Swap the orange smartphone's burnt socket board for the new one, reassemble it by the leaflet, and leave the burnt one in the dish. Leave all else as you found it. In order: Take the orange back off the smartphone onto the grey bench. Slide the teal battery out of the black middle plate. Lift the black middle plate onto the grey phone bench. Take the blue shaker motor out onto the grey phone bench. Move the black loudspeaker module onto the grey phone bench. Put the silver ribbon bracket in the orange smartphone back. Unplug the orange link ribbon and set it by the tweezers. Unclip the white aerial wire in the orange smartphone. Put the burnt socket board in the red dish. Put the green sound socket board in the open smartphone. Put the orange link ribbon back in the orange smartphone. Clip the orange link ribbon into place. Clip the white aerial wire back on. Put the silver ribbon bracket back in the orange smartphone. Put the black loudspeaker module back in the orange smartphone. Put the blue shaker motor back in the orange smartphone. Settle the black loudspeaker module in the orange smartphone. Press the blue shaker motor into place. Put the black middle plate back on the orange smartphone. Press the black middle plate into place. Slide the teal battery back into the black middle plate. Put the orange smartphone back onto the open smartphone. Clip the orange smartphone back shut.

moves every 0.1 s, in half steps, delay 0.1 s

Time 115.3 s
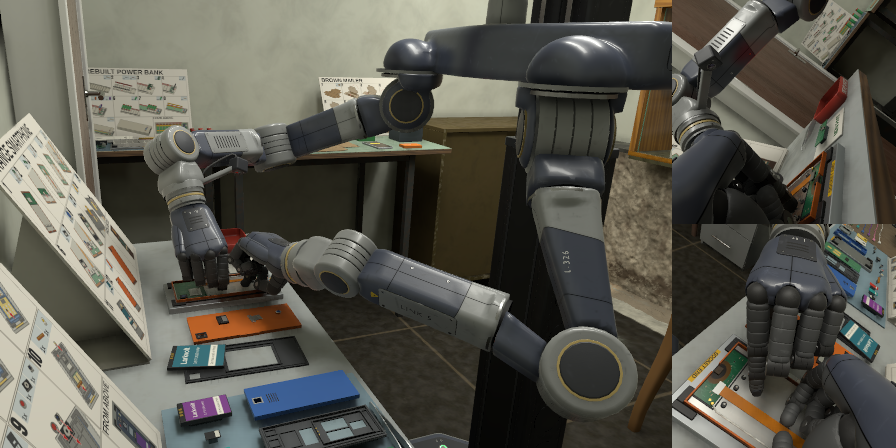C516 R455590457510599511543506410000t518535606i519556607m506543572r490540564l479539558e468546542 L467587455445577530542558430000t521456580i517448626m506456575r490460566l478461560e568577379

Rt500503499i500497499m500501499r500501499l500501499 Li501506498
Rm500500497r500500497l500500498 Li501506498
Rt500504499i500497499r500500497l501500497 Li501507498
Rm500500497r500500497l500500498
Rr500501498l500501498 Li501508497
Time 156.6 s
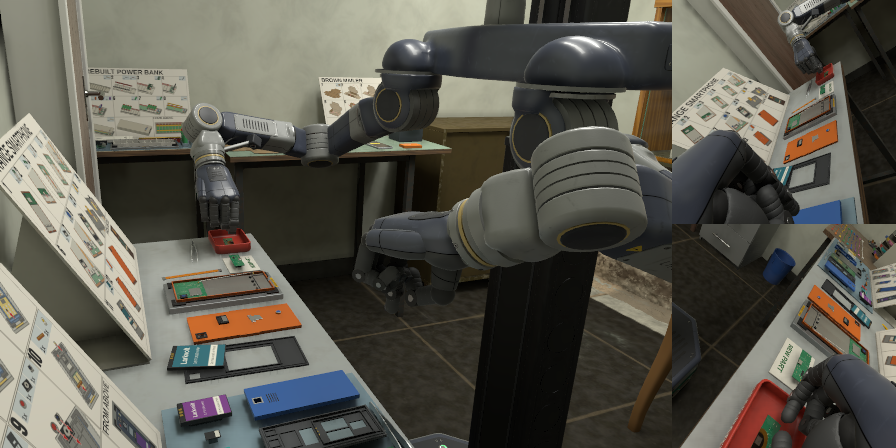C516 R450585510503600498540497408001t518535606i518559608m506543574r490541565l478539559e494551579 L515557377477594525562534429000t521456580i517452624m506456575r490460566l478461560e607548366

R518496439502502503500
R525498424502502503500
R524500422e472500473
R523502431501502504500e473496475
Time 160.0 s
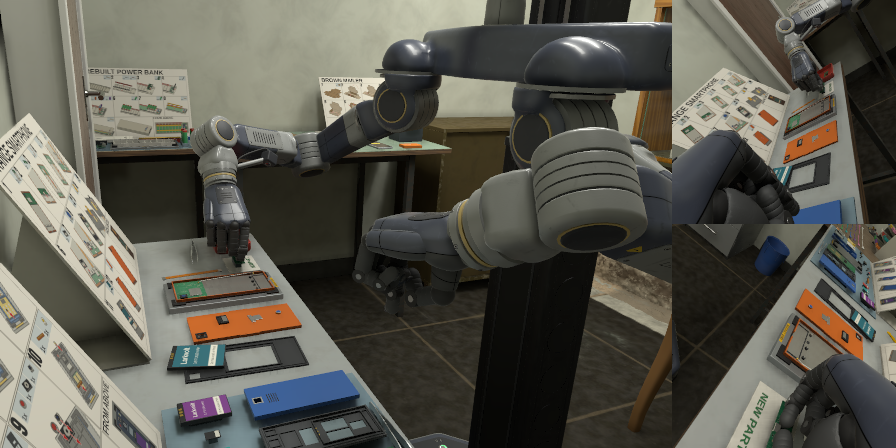C516 R458589486500600500536500407000t518537606i519554607m506544568r491541561l479540555e487555570 L515557377477594525562534429000t521456580i517452624m506456575r490460566l478461560e607548366

hold
hold
hold
R504490495
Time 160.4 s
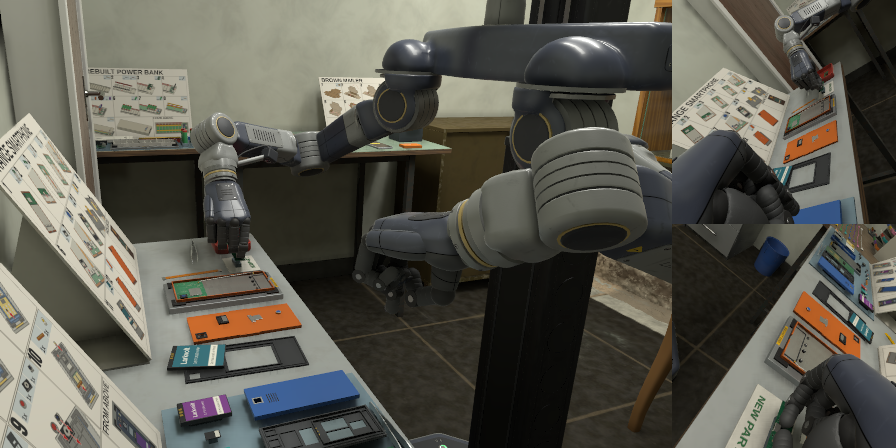C516 R458587486500600500536500407000t518537606i519554607m506545566r490541559l479541554e487554570 L515557377477594525562534429000t521456580i517452624m506456575r490460566l478461560e607548366

R508482487
R517486471e482488488
R526492457
R533496443
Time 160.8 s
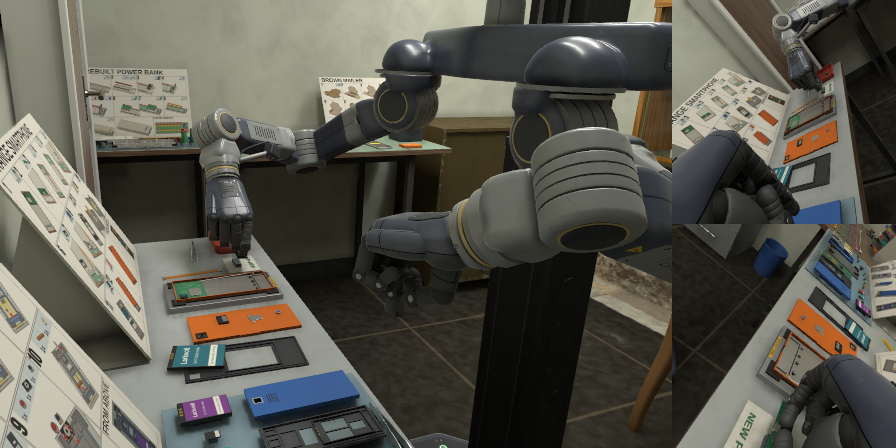C516 R460585481500600500536500407000t518537606i519554607m506545566r490541559l479541554e485553569 L515557377477594525562534429000t521456580i517452624m506456575r490460566l478461560e607548366

R538498432499498498500
R540500431
R537500438497500499500e477498463
R529504453
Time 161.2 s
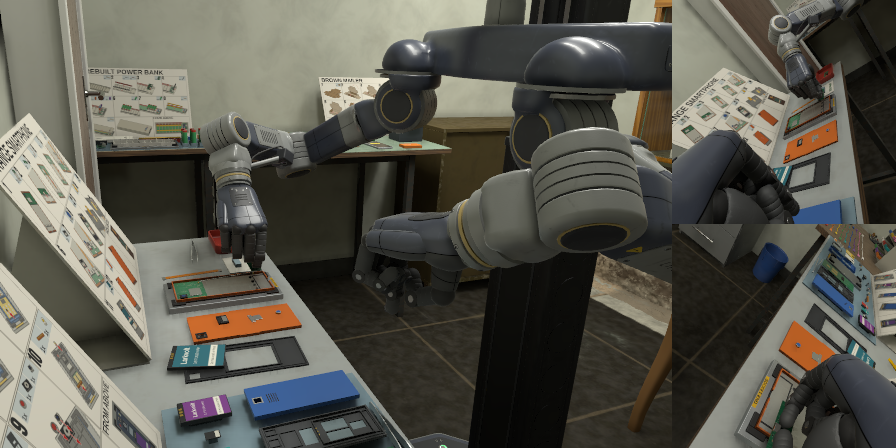C516 R467585468501600500537500407000t518537606i519554607m506545566r490541559l479541554e479554561 L515557377477594525562534429000t521456580i517452624m506456575r490460566l478461560e607548366

R518508470
R511512485
R505512497
hold
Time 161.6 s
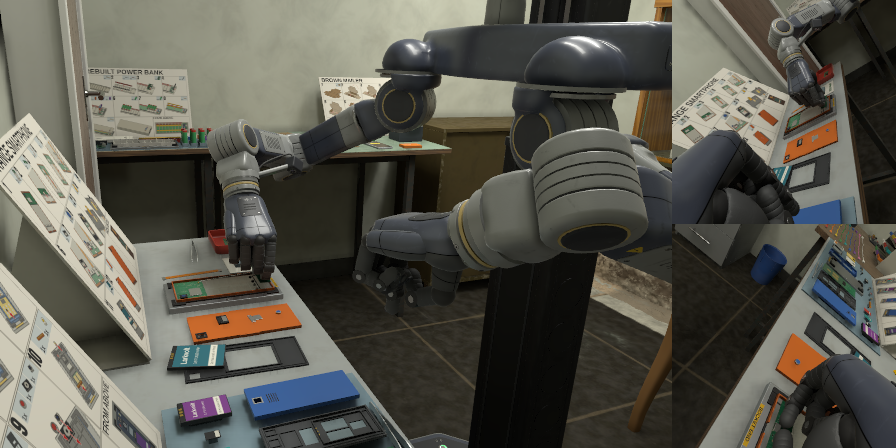C516 R472587460501600499537499407000t518537606i519554607m506545566r490541559l479541554e477554556 L515557377477594525562534429000t521456580i517452624m506456575r490460566l478461560e607548366

R501502502
hold
R501500502500498500500
hold
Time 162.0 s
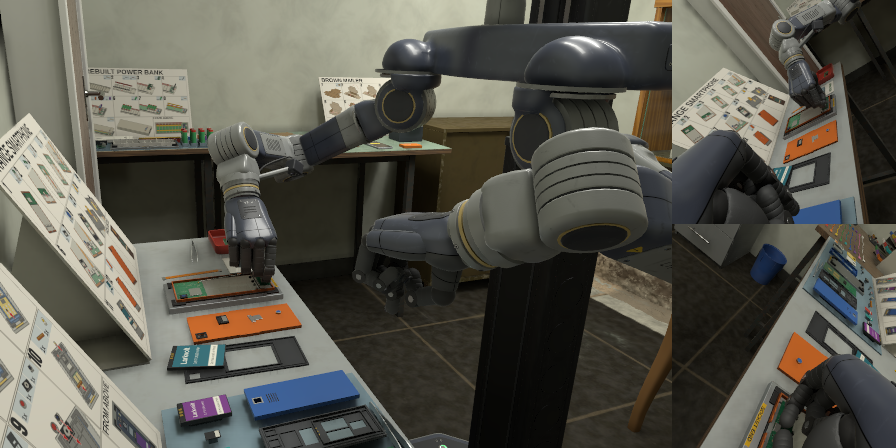C516 R472588460501600499536499407000t518537606i519554607m506545566r490541559l479541554e477555556 L515557377477594525562534429000t521456580i517452624m506456575r490460566l478461560e607548366

hold
R501500502498502501500
R501502502
R502504503
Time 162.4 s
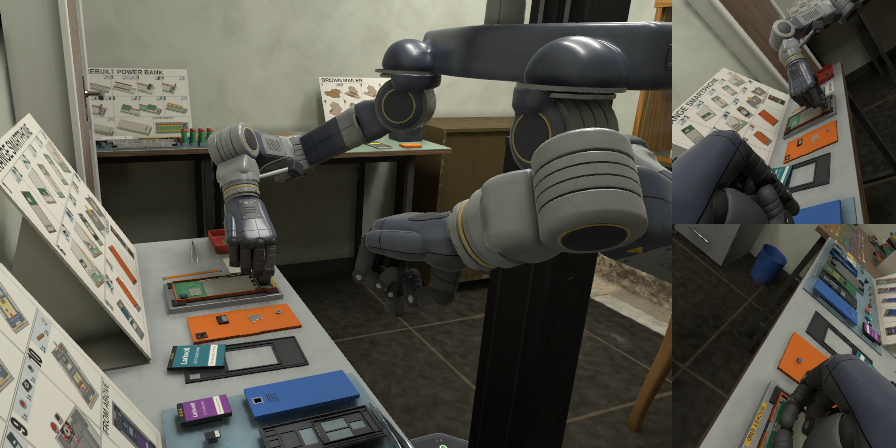C516 R472588460500600499537499407000t518537606i519554607m506545566r490541559l479541554e478555556 L515557377477594525562534429000t521456580i517452624m506456575r490460566l478461560e607548366

R502504503
hold
R501502502
R504502502
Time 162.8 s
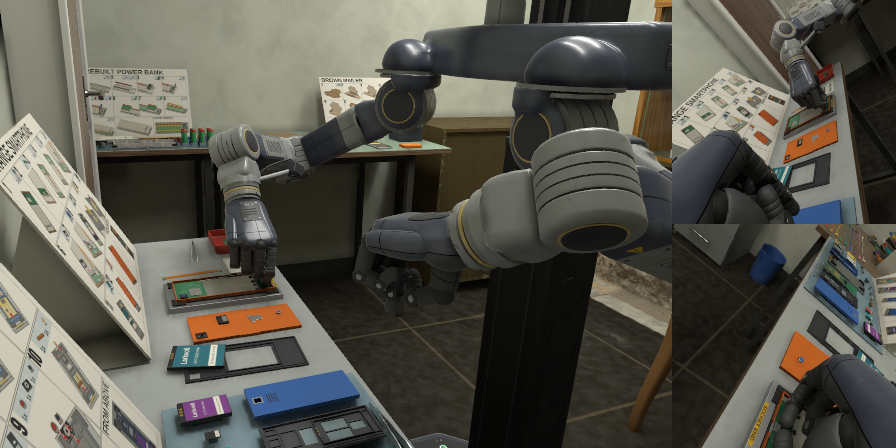C516 R472589460500600498537498407000t518537606i519554607m506545566r490541559l479541554e478555556 L515557377477594525562534429000t521456580i517452624m506456575r490460566l478461560e607548366

R504502502
R502502503
R501502504
hold
